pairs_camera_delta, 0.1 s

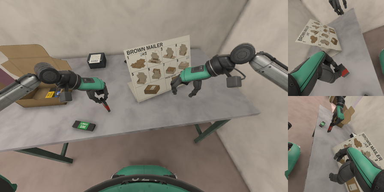R 168 -13 462, -1 63 78, -94 -27 21, 48, tips 15 15 124, 23 78 125, 7 78 125, -10 40 66, -22 39 59. L -194 16 501, 0 63 78, -82 45 -36, 2, tips 19 -34 124, 16 -57 125, 7 -45 63, -10 -43 56, -22 -42 50. Base. Head 0 46. Camera 1321, 0 -62 -78

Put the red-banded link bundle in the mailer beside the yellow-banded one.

R: position x=+1 y=+0 z=+0 rotation rx=+0.1 ry=+0.0 rz=+0.1 grip=+1 thumb thumb_x=+0 thumb_y=+0 thumb_z=+0 middle middle_x=+0 middle_y=+0 middle_z=+0 ring ring_x=+0 ring_y=-1 ring_z=+0 little little_x=+0 little_y=+0 little_z=-1 | L: position x=+0 y=-1 z=-1 rotation rx=+0.0 ry=-0.1 rz=+0.1 grip=-2 thumb thumb_x=+0 thumb_y=-17 thumb_z=-6 index index_x=+3 index_y=+16 index_z=-7 middle middle_x=+0 middle_y=+0 middle_z=+0 ring ring_x=+0 ring_y=+0 ring_z=+0 little little_x=+0 little_y=+0 little_z=+0 | base forward=-2 left=+17 turn_left=+3.4
